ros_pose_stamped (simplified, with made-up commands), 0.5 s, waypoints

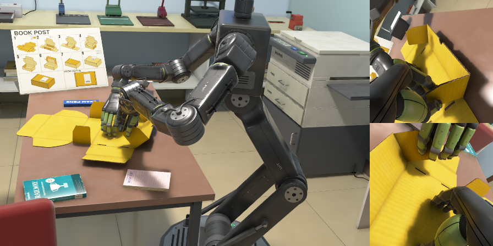R 447 11 17, -3 -1 -100, 14 99 -1, 77, tips 14 7 126, 21 97 126, 3 100 124, -13 98 122, -28 98 106. L 387 137 65, 25 -2 -97, 5 100 -1, 0, tips 20 -41 124, 28 -53 125, 4 -53 125, -12 -46 120, -28 -51 109. Base. Camera 139 1577 762, 3 -91 -40, -100 -6 8
right_pose: {position: {x: 0.4471, y: 0.0109, z: 0.0173}, orientation: {x: -0.072, y: -0.997, z: 0.004, w: 0.015}}
right_gripper: {position: 0.0767}
right_thumb: {thumb_x: 0.0141, thumb_y: 0.0069, thumb_z: 0.1258}
right_index: {index_x: 0.0207, index_y: 0.0970, index_z: 0.1259}
right_middle: {middle_x: 0.0029, middle_y: 0.1003, middle_z: 0.1241}
right_ring: {ring_x: -0.0128, ring_y: 0.0981, ring_z: 0.1217}
right_little: {little_x: -0.0279, little_y: 0.0980, little_z: 0.1057}
left_pose: {position: {x: 0.3867, y: 0.1367, z: 0.0649}, orientation: {x: 0.026, y: 0.992, z: -0.006, w: 0.127}}
left_gripper: {position: 0.0000}
left_thumb: {thumb_x: 0.0204, thumb_y: -0.0410, thumb_z: 0.1236}
left_index: {index_x: 0.0283, index_y: -0.0527, index_z: 0.1248}
left_middle: {middle_x: 0.0040, middle_y: -0.0530, middle_z: 0.1253}
left_ring: {ring_x: -0.0122, ring_y: -0.0463, ring_z: 0.1200}
left_little: {little_x: -0.0279, little_y: -0.0507, little_z: 0.1095}
base: {forward: 0.0000, left: 0.0000, turn_left: 0.000}

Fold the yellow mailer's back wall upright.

right_pose: {position: {x: 0.4434, y: 0.0038, z: 0.0000}, orientation: {x: -0.072, y: -0.997, z: 0.010, w: 0.024}}
right_gripper: {position: 0.0856}
right_thumb: {thumb_x: 0.0153, thumb_y: -0.0026, thumb_z: 0.1251}
right_index: {index_x: 0.0206, index_y: 0.0965, index_z: 0.1258}
right_middle: {middle_x: 0.0037, middle_y: 0.0981, middle_z: 0.1250}
right_ring: {ring_x: -0.0127, ring_y: 0.0975, ring_z: 0.1216}
right_little: {little_x: -0.0276, little_y: 0.0985, little_z: 0.1057}
left_pose: {position: {x: 0.4128, y: 0.1381, z: 0.0419}, orientation: {x: 0.025, y: 0.994, z: -0.002, w: 0.106}}
left_thumb: {thumb_x: 0.0174, thumb_y: -0.0703, thumb_z: 0.1094}
left_index: {index_x: 0.0192, index_y: -0.0348, index_z: 0.1158}
left_middle: {middle_x: 0.0050, middle_y: -0.0444, middle_z: 0.1201}
left_ring: {ring_x: -0.0112, ring_y: -0.0452, ring_z: 0.1199}
left_little: {little_x: -0.0276, little_y: -0.0515, little_z: 0.1094}
base: {forward: 0.0001, left: -0.0001, turn_left: 0.000}
